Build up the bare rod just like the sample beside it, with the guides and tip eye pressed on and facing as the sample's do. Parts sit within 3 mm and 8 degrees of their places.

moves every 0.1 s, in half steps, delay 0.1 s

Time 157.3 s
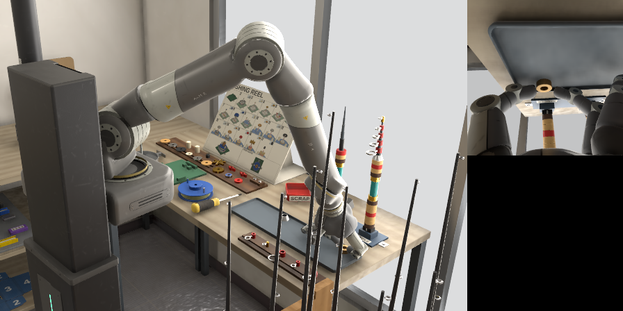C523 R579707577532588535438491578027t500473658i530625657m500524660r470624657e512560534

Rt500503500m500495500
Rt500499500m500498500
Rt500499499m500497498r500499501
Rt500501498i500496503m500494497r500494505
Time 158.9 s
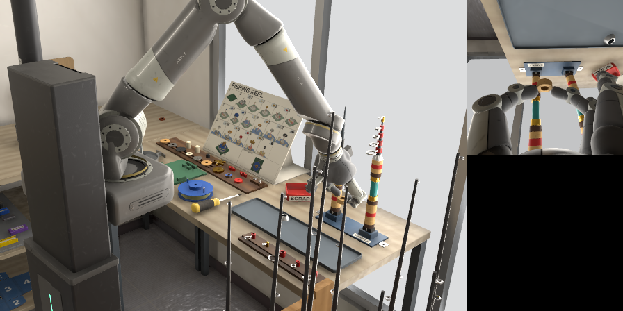C523 R576670587532588535438492578022t500475658i530603673m500521661r470599675e492535555

R487408542e436462524
R489408541i500500499r500497501
R491406541i500499500r500498501
R490406543i500498501
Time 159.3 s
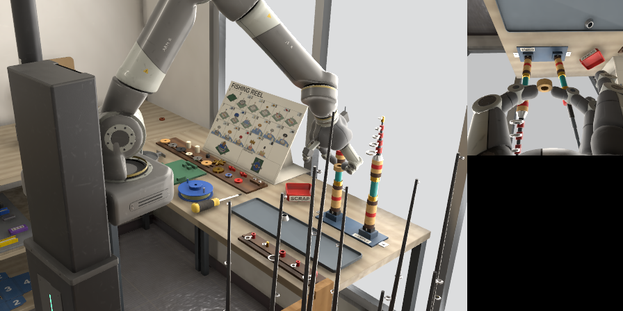C523 R573652595532588535438492578022t500475658i530601674m500521661r470597676e477526562

R488408544i500495502r500499500
R489408541
R489408541
R495410545i500497501
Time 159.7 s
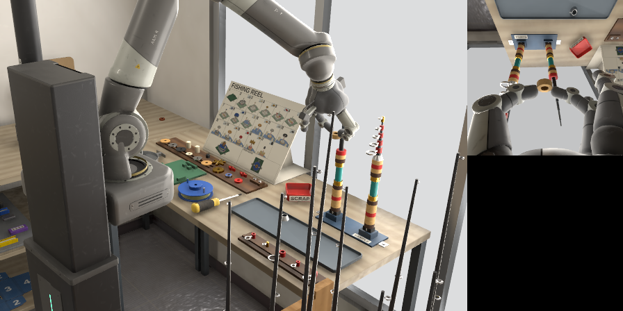C523 R571629606532588535438492578022t500475658i530597675m500521661r470594676e465521564

R503418550
R518438553
R534460557
R543482552
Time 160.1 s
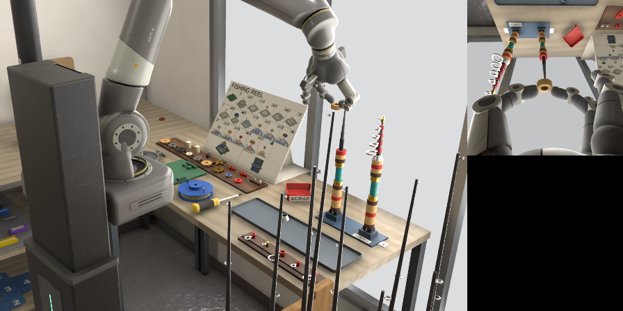C523 R573613617532588534439492578022t500475658i530595676m500521661r470594676e460520566

R540498540
R525502524e527512508
R510500509
hold
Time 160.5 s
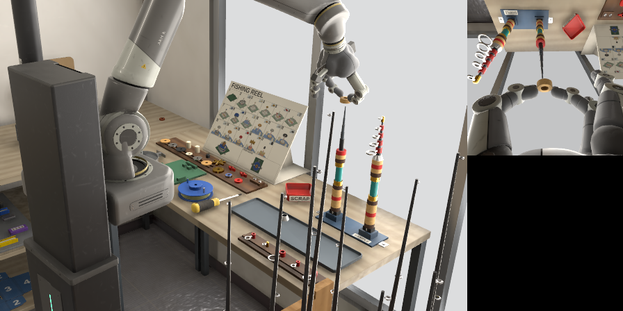C523 R580612624531589534438492578022t500475658i530595676m500521661r470594676e468523571

hold
hold
R501518497
R501536497
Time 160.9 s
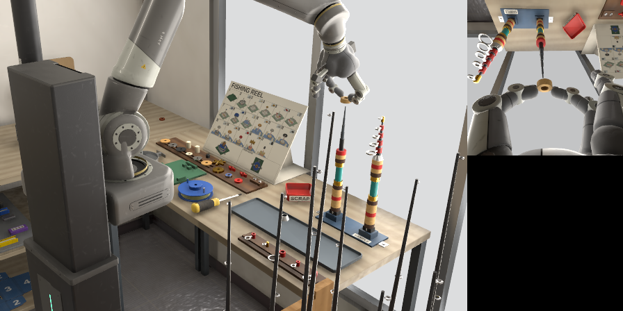C523 R580612624532588535438492578022t500475658i530595676m500521661r470594676e468523570

R501550497
R500554500
R499562498
R499568498
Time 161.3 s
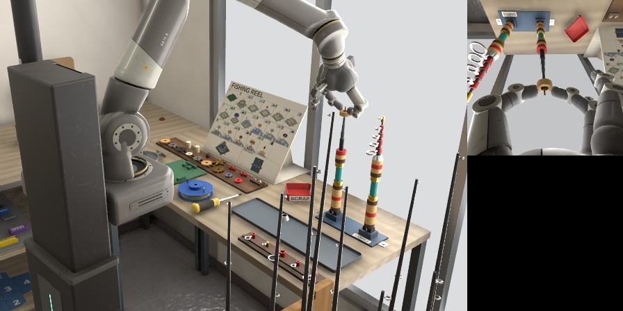C523 R580623624532588535438491578022t500475658i530595676m500521661r470594676e471525571

R500572500
R500572500
R500568500
R498562501
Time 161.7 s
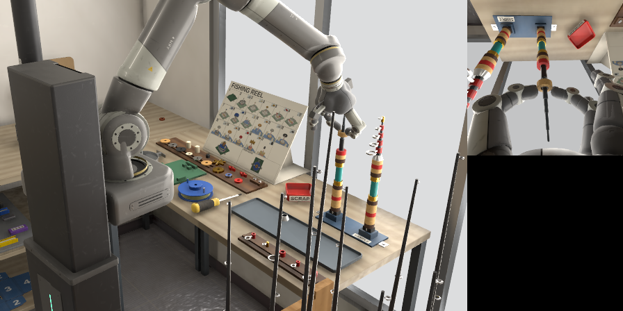C523 R580637623532588535438491578022t500475658i530595676m500521661r470594676e476528574

R498546501
R499530498e517508495
R499516498
hold
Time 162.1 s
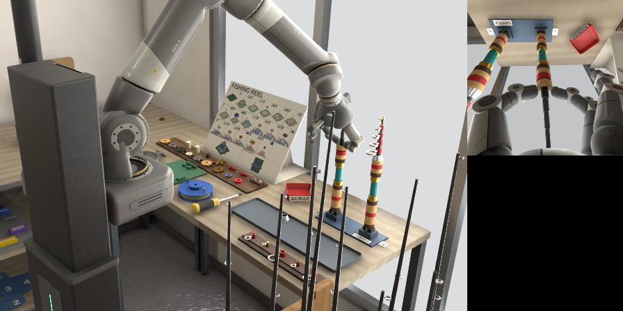C523 R580648624532588535438492578022t500475658i530595676m500521661r470594676e481531574

hold
hold
hold
Rt500504498m500493497
Rt500501499m500498499
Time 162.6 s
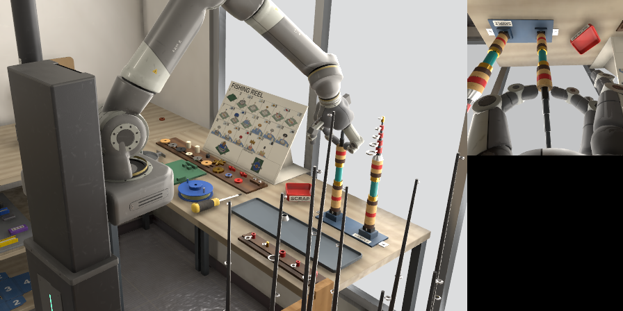C523 R580649623532588535438492578022t500475658i530595676m500521661r470594676e481531574

Rt500499500m500501500
Rt500498500m500502500
Rt500496500m500504500
Ri500509496m500506500r500509496
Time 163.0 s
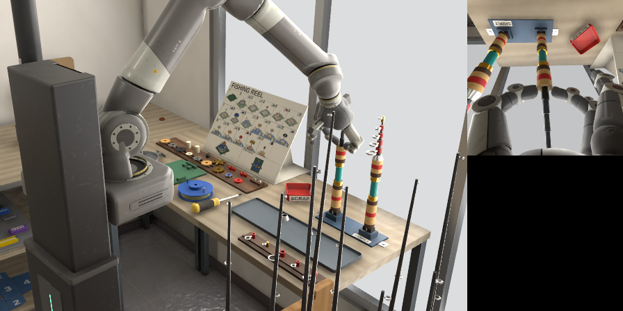C523 R580649623532588535438491578024t500475658i530595676m500522661r470594676e481531574

Ri500517491m500504500r500517491
Ri500517491r500517491
Ri500516489r500516490
Ri500515489r500515489
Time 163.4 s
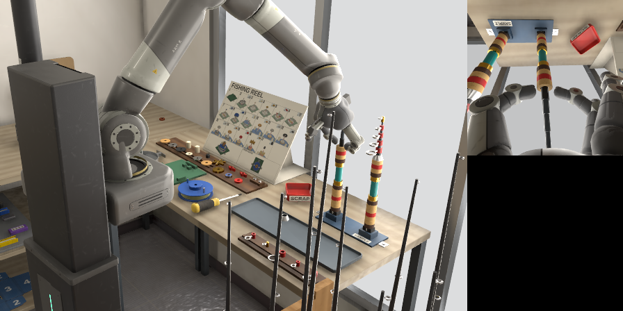C523 R580649623532588535438491578031t500472658i530610668m500526661r470610668e481531574

Ri500512491r500512490
hold
R497498499i500503497
R484494487r500502498
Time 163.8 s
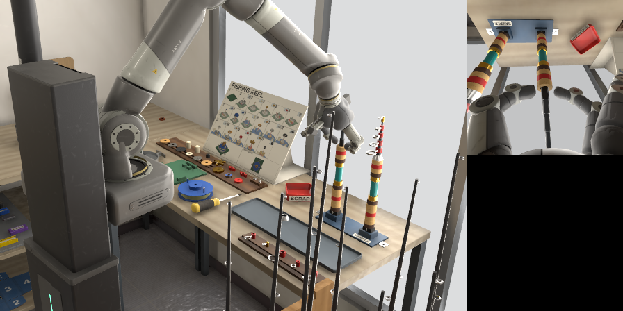C523 R580649623532588535438491578031t500471658i530623658m500526661r470623658e481531574

R466490471i500502498
R448488457i500504496
R435492451
R426512457495500504500
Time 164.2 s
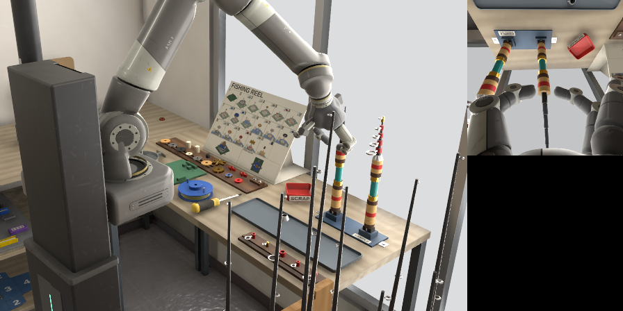C523 R573647618532588535438492578032t500471658i530622660m500526661r470624657e475527570

R422534467492500507500
R426552483490498508500
R433560491490498508500
R451550496492500507500
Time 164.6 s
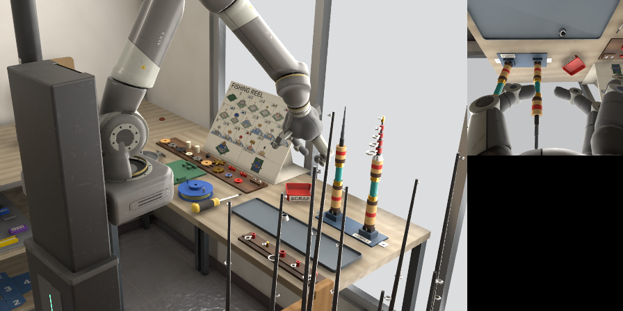C523 R555655611528591530438493578032t500471658i530622660m500526661r470624657e468523568

R467534498494500507500
R482516499
hold
hold
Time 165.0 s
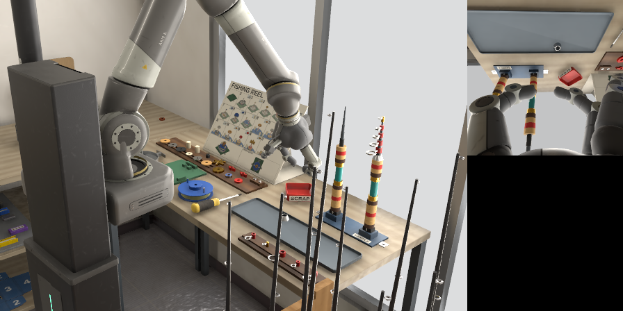C523 R548661610525593527438493579032t500471658i530622660m500526661r470624657e469523570

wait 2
Rt500493508m500508507
Rt500476517m500527517
Rt500453520m500550518
Rt500447512m500555510
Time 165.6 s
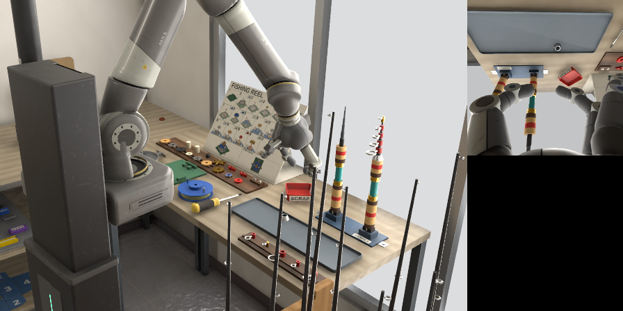C523 R548661610525593527438493578046t500465665i530622660m500534668r470624657e469523570

hold
Rt500475497m500520498
Rt500488497
hold
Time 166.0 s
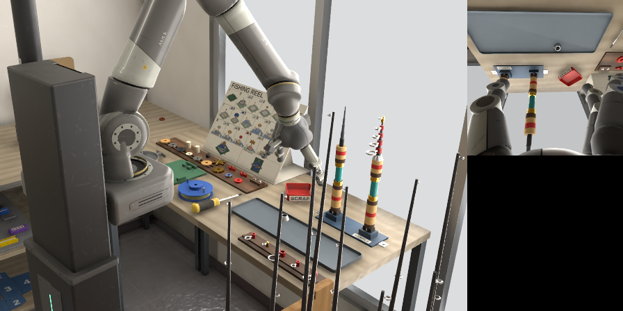C523 R548661610525593527438493578151t500414678i530622660m500588678r470624657e469523570

R499502503t500502499i500503497m500496500
R496512506497500503500t500511500m500488500e509506505
R492522512493500505500t500511500
R493526514493500505500t500511499m500490499
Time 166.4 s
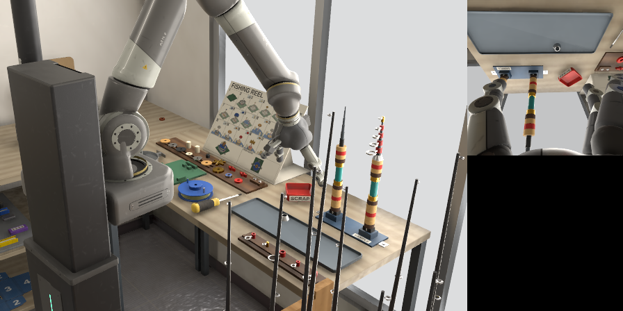C523 R548662611524594526438493578150t500413676i530621660m500586679r470624657e469524570

R491526515493500505500t500508499m500490499
R491526515492500507500t500507500m500489500
R491526515492498507500t500506500m500488500e508516540
R491526515493498505500t500506500m500488500e506516541
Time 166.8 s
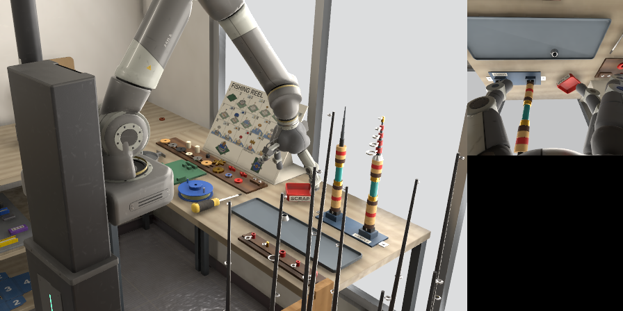C523 R546668613519596521439495579124t500424676i530621660m500572678r470624657e472527577

R491526515493500505500t500507500m500488500e504516542
R490526513493500505500t500507500m500488500e504518542
R492528512493500505500t500508500m500488500
R492526512493500505500t500509500m500488500
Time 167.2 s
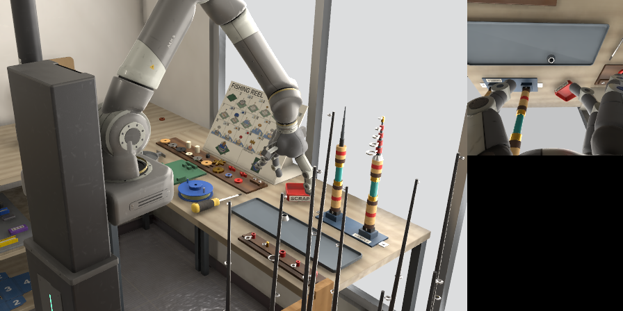C523 R544674617515597517438496579103t500431676i530621660m500558678r470624657e473531586

R494528511495500504500t500509500m500488500
R494528511495500504500t500509500m500488500
R494528511495500504500t500509500m500488500
R493530509495500504500t500510500m500488500
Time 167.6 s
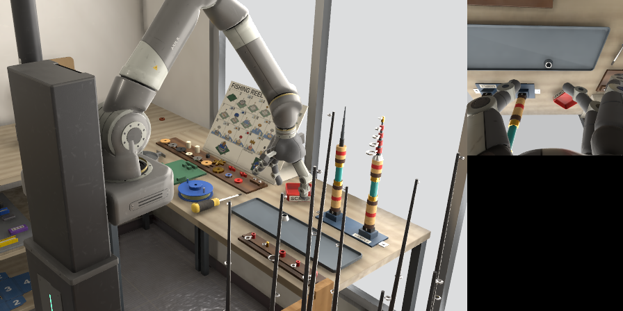C523 R542680619512598513439497579083t500439676i530621660m500546678r470624657e476535592

R494530507497500503500t500510500m500488500
R496530506497500503500t500511500m500488500
R496530506t500512500m500495500
R496530506498500501500t500512500m500495500
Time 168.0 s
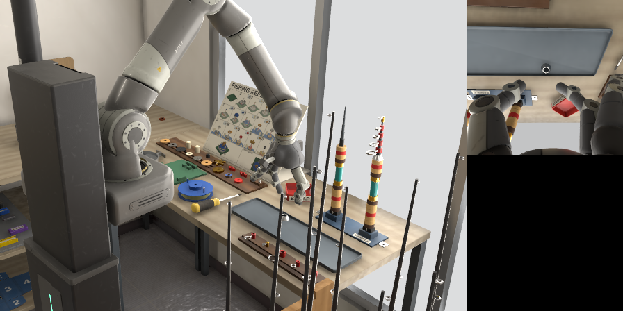C523 R541687621508599509439498579056t500451676i530621660m500530678r470624657e479539597

R497530503498500501500t500512500m500497500
R499530503499500503500t500513500
R499530503t500513500
R498528501t500503499i500503497m500495499r500499501
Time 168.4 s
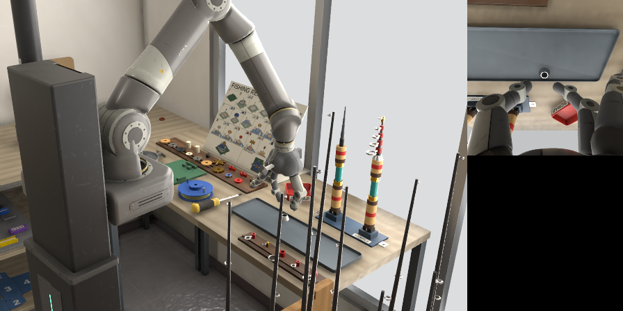C523 R540694622507599508439498579038t500464676i530621660m500525678r470624657e482544600

R498526501t500503499i500504497m500499500r500501500
R500516500t500503499m500498499
Rt500506499i500502498m500495499r500497503
Rt500501500i500502498m500501500r500499500
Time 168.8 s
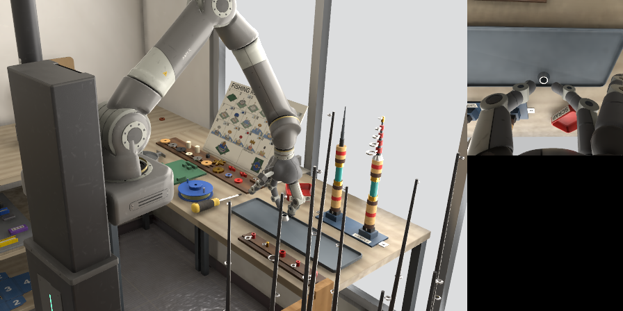C523 R540699622507599508439498579030t500469676i530622659m500523678r470625657e485547602

Rt500502499i500499501m500497499r500498502
R500502500t500501501i500501499m500504501r500502498
R500514500
R500526500i500501499e516516502
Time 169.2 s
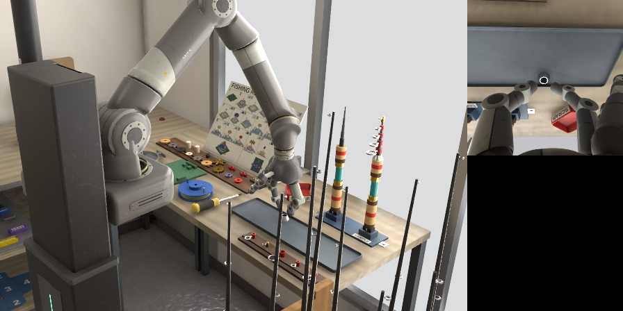C523 R540699622507599508439498579025t500473675i530624658m500521677r470624657e485547602

R500528500r500503497e518516501
R500522500e513514501
R500512500e507508501
Re503502501
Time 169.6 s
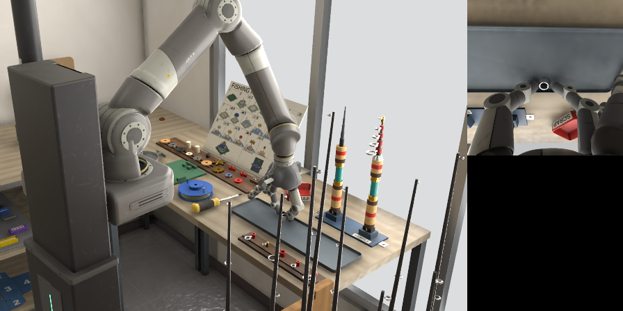C523 R540704622506599508439498579027t500473676i530624657m500524678r470622660e488550602

Rt500499500
hold
R498504501
Rt500498500
Rt500503500m500496500r500502498
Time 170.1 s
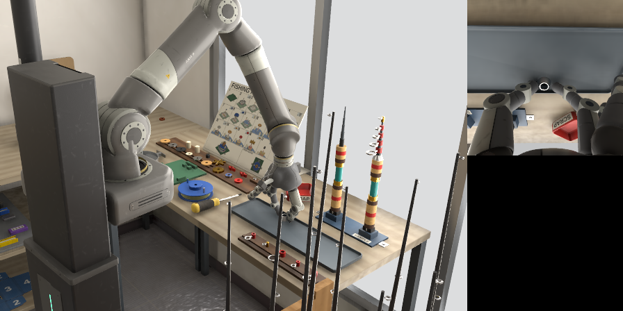C523 R540705622507599508439498579027t500474676i530625657m500524678r470623659e488551603

Rt500504500m500495500
hold
Rt500504500m500495500
Rt500505500m500495500
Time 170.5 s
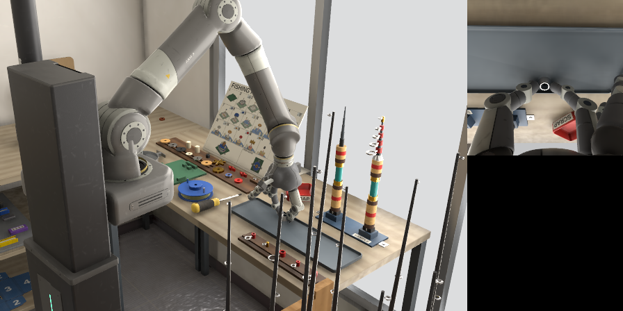C523 R540705622507599508439498579021t500475676i530625657m500520678r470622659e488551603

Rm500495500
Rt500505500m500499500
Rt500504499i500499501m500495498r500502498
Rt500507497i500494505m500490496r500499501
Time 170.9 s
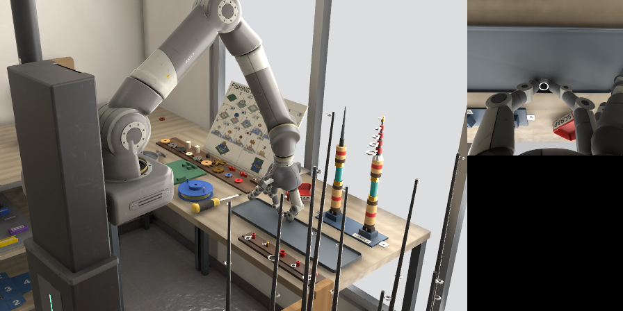C523 R540705622507599507439499579018t500476677i530625657m500517679r470622659e488550603

Rt500510496i500493506m500485494r500494505
R497502503i500493506m500487495r500492506
R499486503t500511496i500492506r500491507
R500468500i500492506r500492506
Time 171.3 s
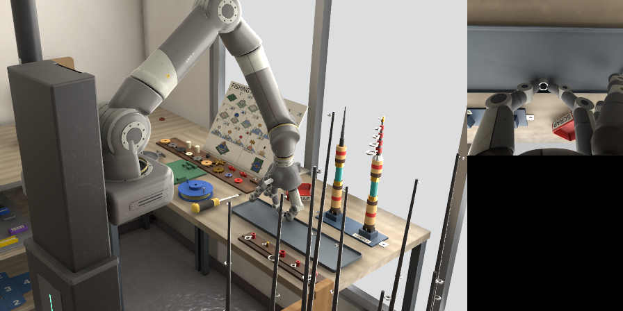C523 R540705622507599508439498579014t500477676i530619662m500514677r470617664e488550603

R502446499500500500500i500492506m500491497r500492505e472468485
R506430498t500503500i500492505m500496499r500497502e465460482
R510418498t500503500i500492505m500496499e459456480
R517410495t500499503i500515488m500503504r500517486e460458477
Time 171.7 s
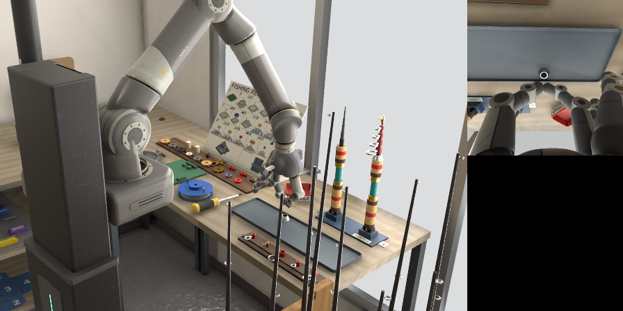C523 R541694622507599508439498579000t500485673i530610669m500505674r470607670e482544600

R519422494t500500502m500503504r500516487e470468480
R512460497t500501502m500501503
Rt500503501
Rt500504500
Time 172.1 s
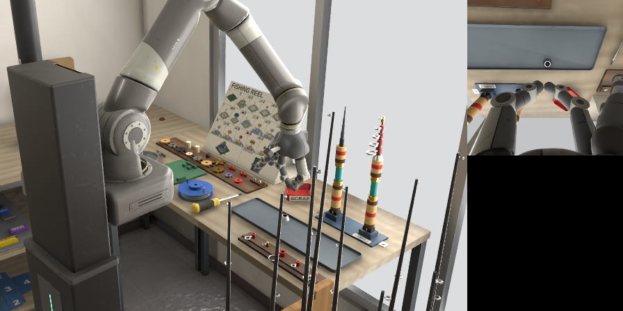C523 R544679621507599508439498579000t500485676i530623658m500508678r470623658e476537596

R500500500t500505500
Rt500503500
R498514501t500501500m500501500
R492538501t500493500m500507500
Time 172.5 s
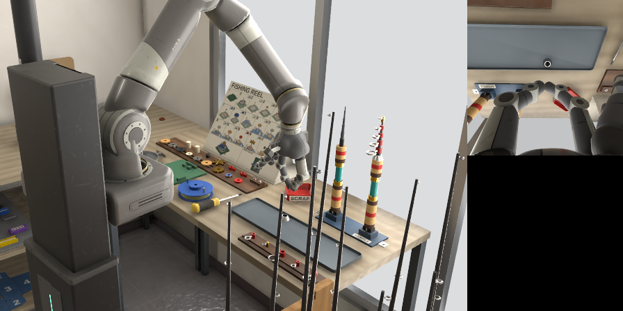C523 R544679621507599508439498579000t500488676i530624657m500508679r470624657e476537596

R487560501498498501500t500487500m500514500e517532532
R487576501498496501500t500486500m500515500
R488574503m500511500
R492556501
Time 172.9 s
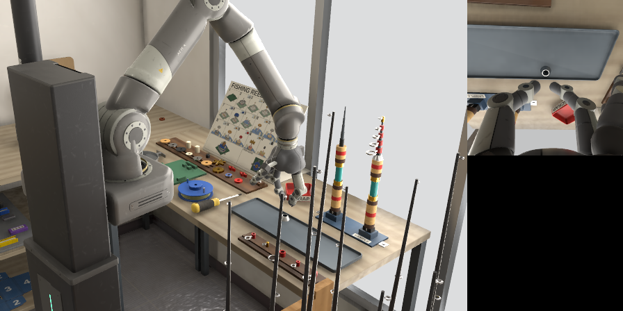C523 R541693621506600507437498578021t500477676i530624657m500521679r470624657e480543601

R497530499499500498500
hold
R500500500500500500500
hold
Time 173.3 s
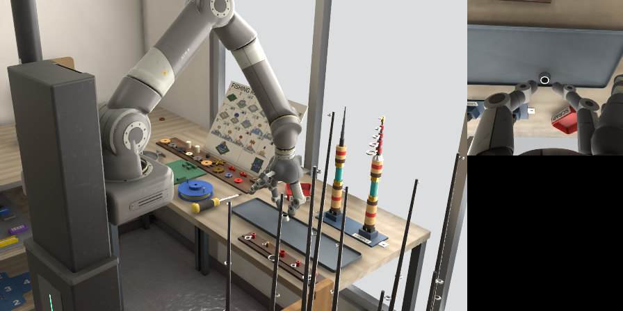C523 R541699621507600506437499578028t500473676i530624657m500524679r470624657e483548604

R500500500
R498508501
R498522501
R500530500
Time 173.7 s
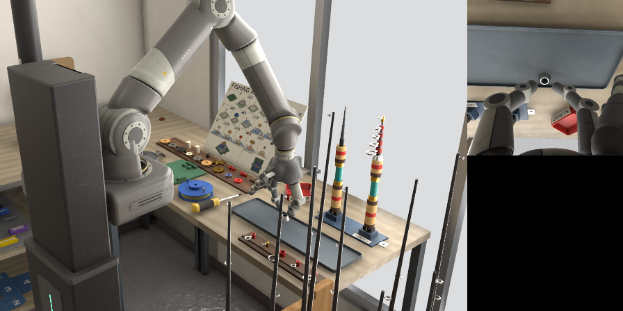C523 R540700621506600506437499578028t500473676i530624657m500524679r470624657e484548604

R500528500
R498518501
hold
hold
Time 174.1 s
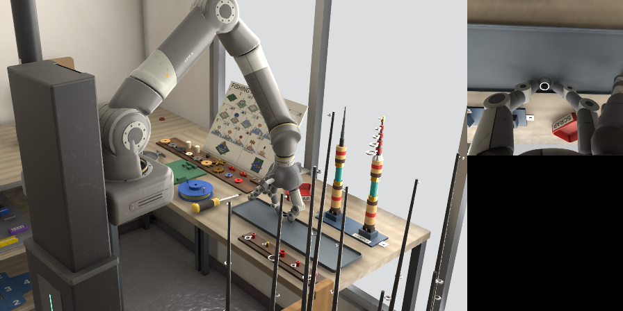C523 R541705621506600506437499578028t500473676i530624657m500524679r470624657e486551605

Rt500506500m500494500
hold
Rm500494500
Rt500506499m500494499
Rt500507499m500494499
